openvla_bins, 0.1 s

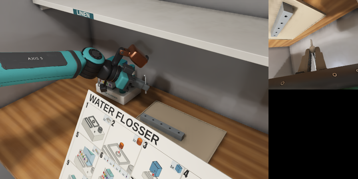R 41 -14 838, 85 33 42, -19 -55 81, 12. Camera 1456, 0 -83 -56

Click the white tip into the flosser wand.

121 111 137 128 129 127 17
